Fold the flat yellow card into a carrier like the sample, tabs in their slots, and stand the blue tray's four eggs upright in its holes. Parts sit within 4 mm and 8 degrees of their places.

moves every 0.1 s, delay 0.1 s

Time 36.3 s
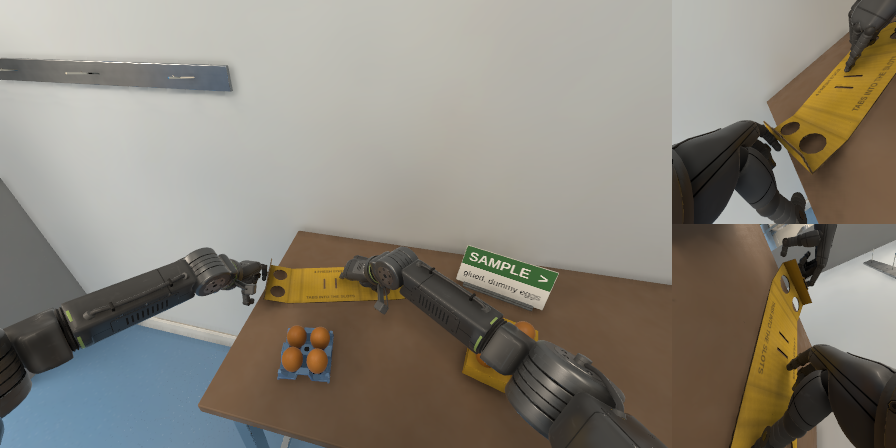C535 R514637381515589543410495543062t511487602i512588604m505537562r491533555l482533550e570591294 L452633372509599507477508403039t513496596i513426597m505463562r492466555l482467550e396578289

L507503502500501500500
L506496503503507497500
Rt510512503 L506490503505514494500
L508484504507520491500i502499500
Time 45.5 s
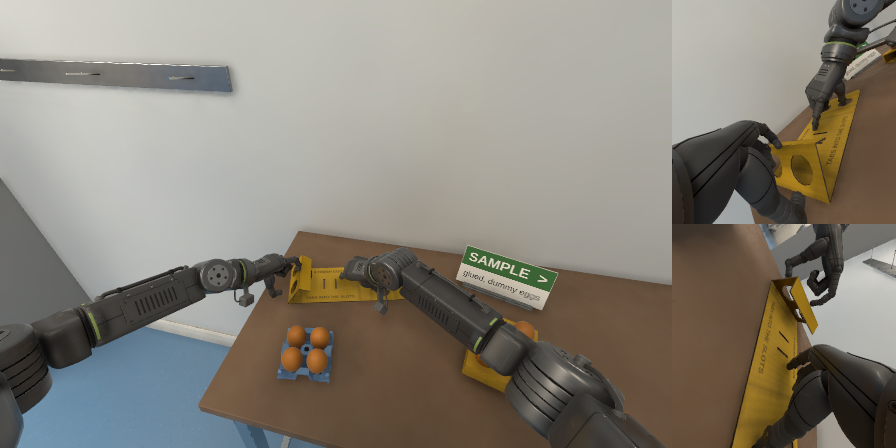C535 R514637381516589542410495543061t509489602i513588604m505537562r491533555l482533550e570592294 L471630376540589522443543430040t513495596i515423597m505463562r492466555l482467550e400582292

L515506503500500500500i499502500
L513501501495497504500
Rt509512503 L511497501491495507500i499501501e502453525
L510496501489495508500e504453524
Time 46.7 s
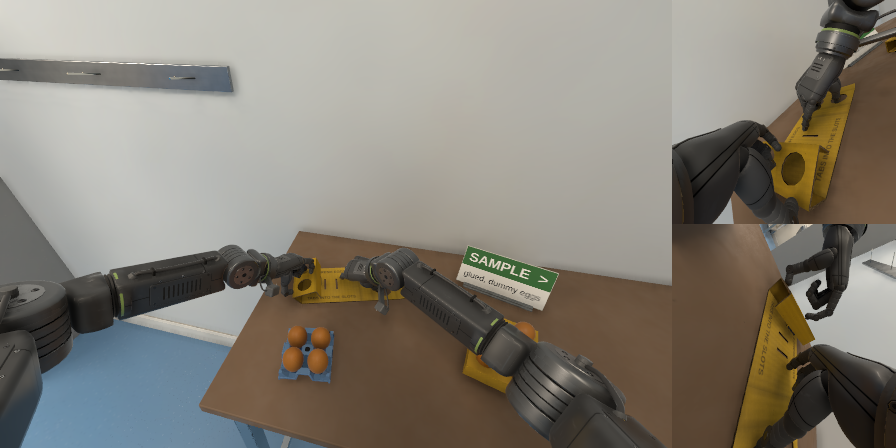C535 R515637382515589543410495543061t509488602i513588604m505537562r491533555l482533550e571592294 L479630375529595511443526422038t506495595i513426597m505463562r492466555l482467550e407570301

L505507502499499500500
Lt511502502
Lt506505502
Lt504507502
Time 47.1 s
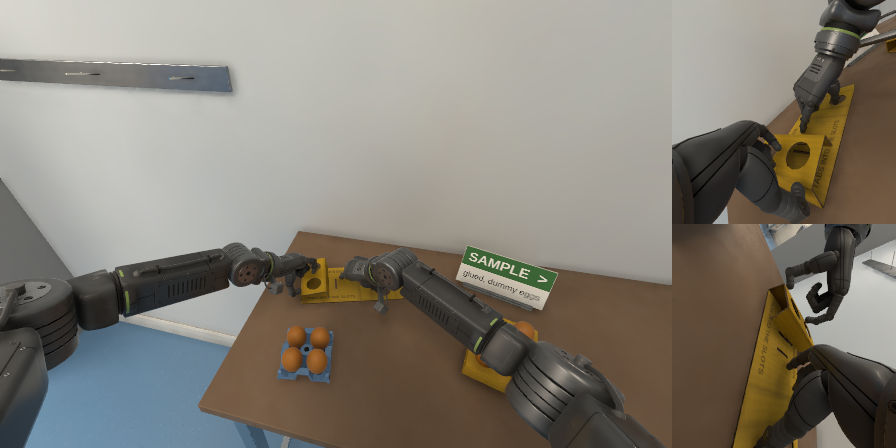C535 R514637381515589543410495543061t509489602i513588604m505537562r491533555l482533550e570592294 L481630375528596509443524421032t519489594i513426597m505463562r492466555l482467550e408570302

Lt503508502
Lt502505501
Lt500503501
Lt498501501
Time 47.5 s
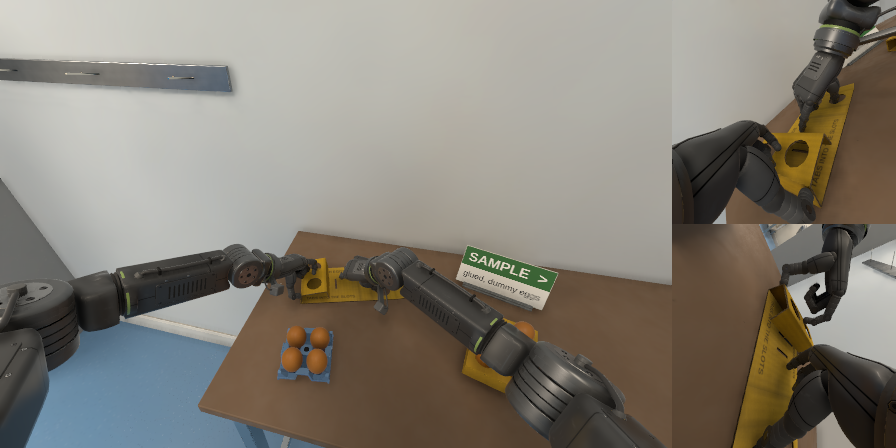C535 R514637381515589543410495543061t509489602i513588604m505537562r491533555l482533550e570592294 L481631375528595509444524421040t522497596i513426597m505463562r492466555l482467550e408571302

Lt497500500
Lt496499500
Lt496499500
Rt510511503 Lt495498500
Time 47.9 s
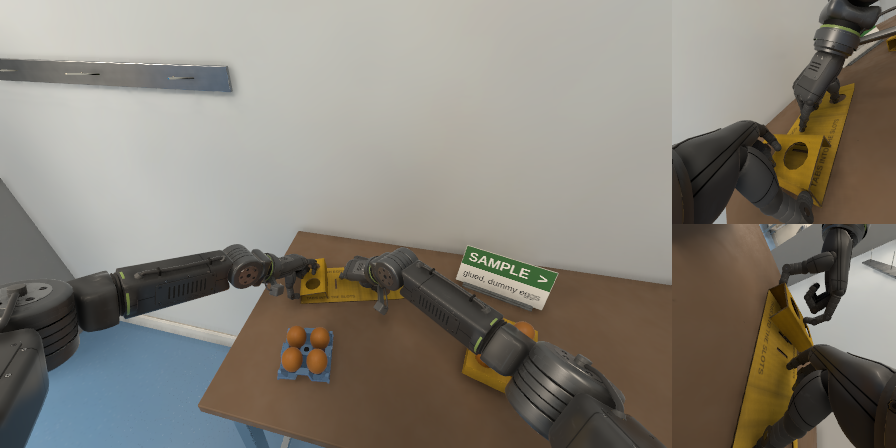C535 R514637381515589543410495543061t509489602i513588604m505537562r491533555l482533550e570592294 L481631375528595510444525421041t519498597i513426597m505463562r492466555l482467550e408571302

Lt495498499
Ri509487504
hold
Li500501500
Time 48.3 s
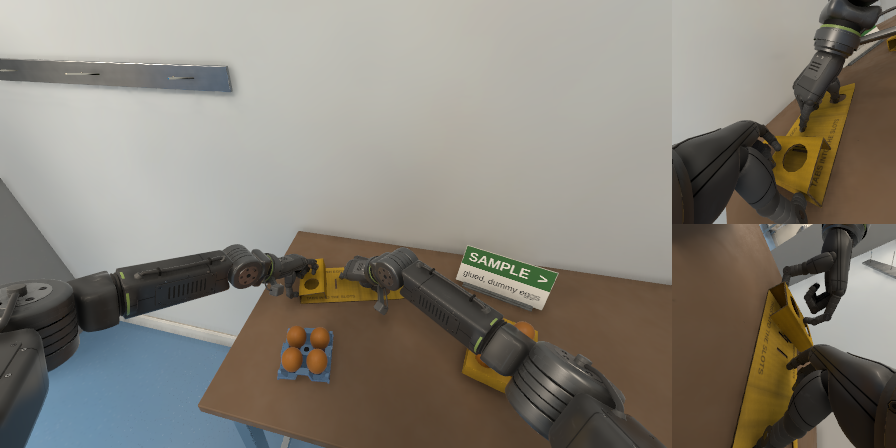C535 R514637381515589543410495543061t509489602i513588604m505537562r491533555l482533550e570592294 L481631375528595510444525421039t513496596i513426597m505463562r492466555l482467550e408571302

Ri509487503
hold
hold
hold
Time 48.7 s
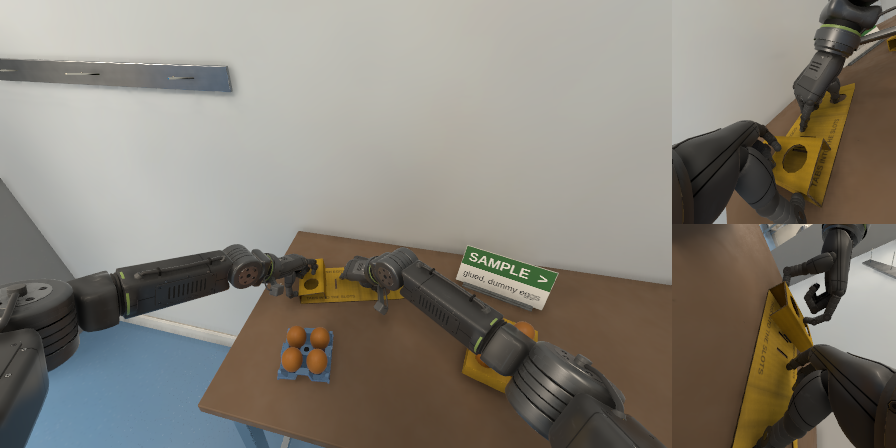C535 R514637381515589543410495543061t509488602i513588604m505537562r491533555l482533550e570592294 L481631375528595510444525421039t512496596i512426597m505463562r492466555l482467550e408571302

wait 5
Rt510511503 Li501500500
hold
hold
Ri508487503
hold
hold
hold
hold
Li499499500
Rt510510503
hold
hold
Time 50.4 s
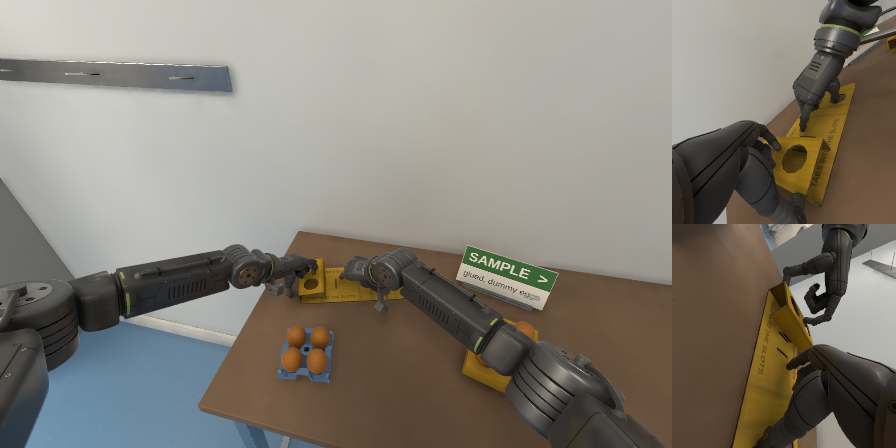C535 R514637381515589543410495543062t509488602i513588604m505537562r491533555l482533550e570592294 L481631375528595510444525421039t512496596i512426597m505463562r492466555l482467550e408571302

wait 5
Rt510510503 Li500500501
hold
hold
hold
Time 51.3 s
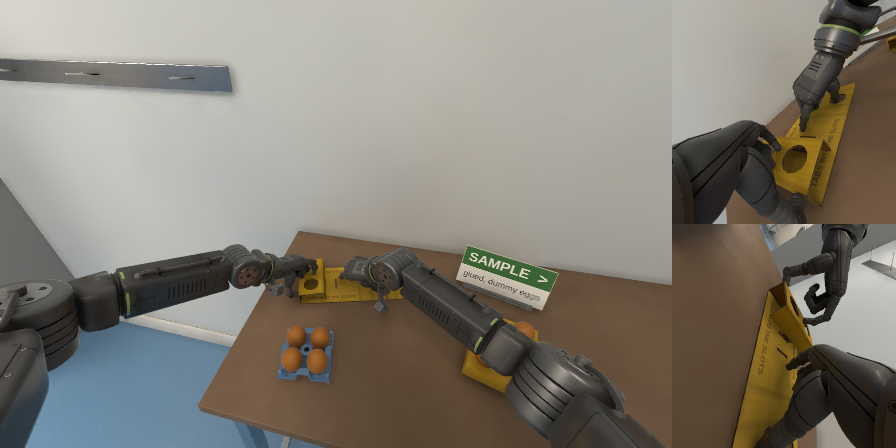C535 R514637381515589543410494543062t509488602i513587604m505537562r491533555l482533550e570592294 L481631375528595510444525421039t512496596i512426597m505463562r492466555l482467550e408571302

Li500501500
hold
Rt510509502
hold
Li501500499
Rt509508502
hold
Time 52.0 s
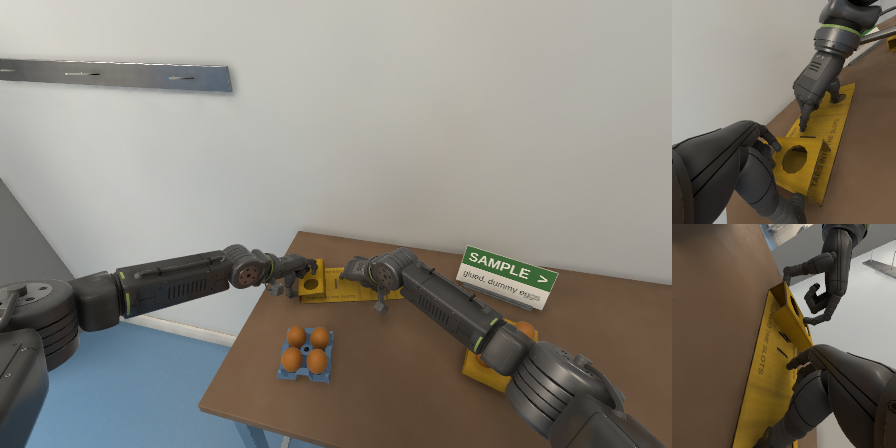C535 R514637381515589543410495543061t509489602i513588604m505537562r491533555l482533550e570591294 L481631375528595510444525421039t512496596i512426597m505463562r492466555l482467550e408571302

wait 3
Lt501499501
Li499500501
hold
hold
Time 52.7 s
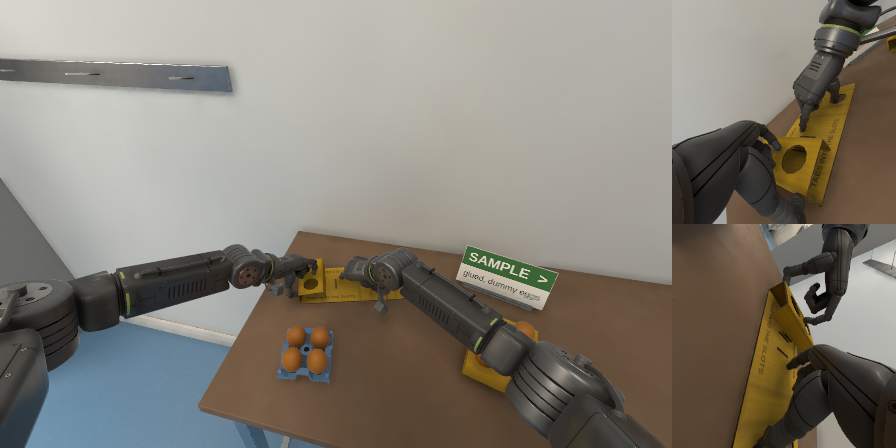C535 R514637381515589543410495543061t509489602i513588604m505537562r491533555l482533550e570592294 L481631375528595510444525421039t512496596i513426596m505463562r492466555l482467550e408571302

hold
Rt509507502 Lt502499500
hold
hold
Li500501499
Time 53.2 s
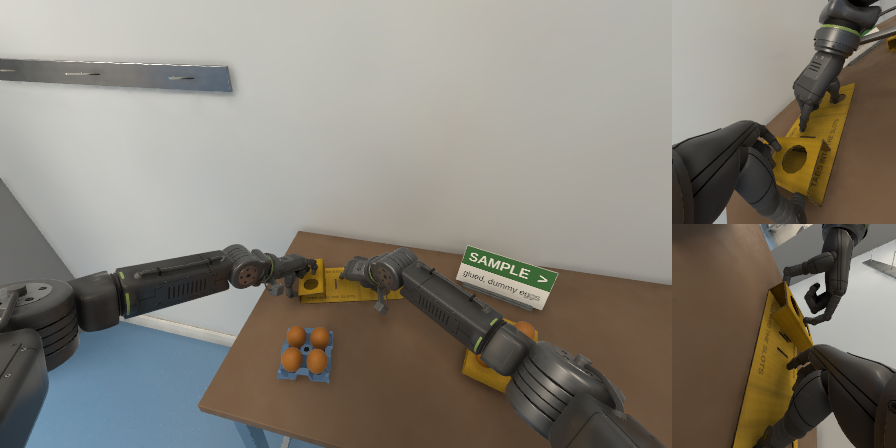C535 R514637381515589543410495543061t509489602i513588604m505537562r491533555l482533550e570592294 L481631375528595510444525421038t513495596i512426597m505463562r492466555l482467550e408571302

Lt501499499
hold
hold
Lt501500500
hold
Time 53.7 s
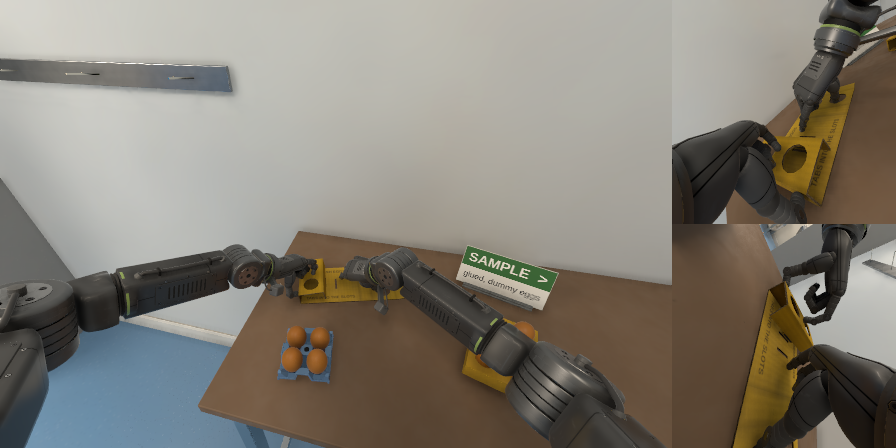C535 R514637381515589543410495543061t509489602i513588604m505537562r491533555l482533550e570592294 L481631375528595510444525421038t513495596i512426596m505463562r492466555l482467550e408571302

Rt508507502
hold
Li501499501
hold
L500503501
L501504501
L501505501
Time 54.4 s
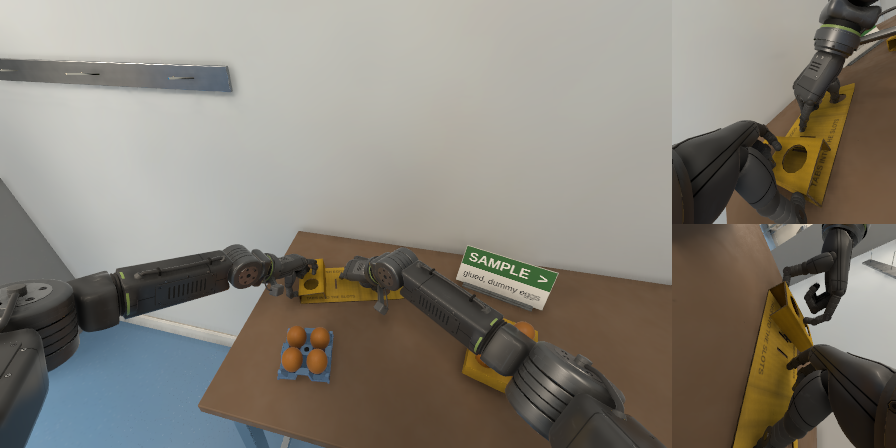C535 R514637381515589543410495543061t509489602i513588604m505537562r491533555l482533550e570592294 L481631375528595510444525421038t513495596i513425597m505463562r492466555l482467550e408571302

L501506502i499501500
L501506502t500500501
L501506502
hold
